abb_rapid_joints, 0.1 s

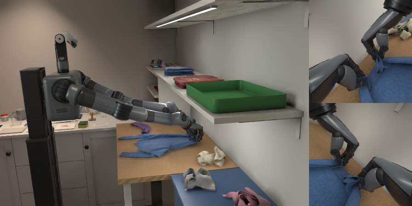R joints 65 25 -76 48 61 -20 29, 793 -57 866, 18 19 -97, 90 36 24, 0, tips 15 39 124, 24 50 125, 6 51 126, -13 47 121. L joints 56 10 -36 40 43 -33 4, 793 34 865, 17 -18 -97, -89 39 -23, 0, tips 16 -36 124, 24 -51 125, 6 -51 125, -13 -48 121. Torso joints 683. Base. Camera 320 -1634 1463, 14 97 -22, 99 -15 -4
T_ROB_R: MoveAbsJ [64.8,25.2,-75.8,48.4,61.1,-20.4,29.0], vmax, fine, tool0;
T_ROB_R: g_MoveTo 0.0;
T_ROB_R: Set_thumb [15.2,38.9,124.3];
T_ROB_R: Set_index [23.7,49.6,124.6];
T_ROB_R: Set_middle [5.6,50.6,126.3];
T_ROB_R: Set_ring [-12.6,47.4,120.9];
T_ROB_L: MoveAbsJ [56.4,9.9,-36.0,39.9,43.1,-33.4,4.0], vmax, fine, tool0;
T_ROB_L: g_MoveTo 0.0;
T_ROB_L: Set_thumb [16.0,-36.2,124.2];
T_ROB_L: Set_index [23.8,-50.9,125.1];
T_ROB_L: Set_middle [5.6,-51.1,125.3];
T_ROB_L: Set_ring [-12.6,-48.0,121.4];
Set_torso [682.5];
Set_base [0.0,0.0,0.0];

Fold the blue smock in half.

T_ROB_R: MoveAbsJ [65.1,23.6,-76.2,45.3,64.1,-19.5,26.0], vmax, fine, tool0;
T_ROB_R: Set_thumb [20.9,73.1,108.4];
T_ROB_R: Set_index [21.8,30.9,116.0];
T_ROB_R: Set_middle [5.6,38.2,119.7];
T_ROB_R: Set_ring [-13.0,47.3,120.9];
T_ROB_L: MoveAbsJ [58.0,8.8,-36.1,35.6,45.6,-31.7,1.4], vmax, fine, tool0;
T_ROB_L: Set_thumb [21.4,-70.1,107.8];
T_ROB_L: Set_index [21.8,-29.6,115.0];
T_ROB_L: Set_middle [5.6,-39.9,119.8];
T_ROB_L: Set_ring [-12.2,-48.0,121.4];
Set_base [0.1,0.0,0.0];
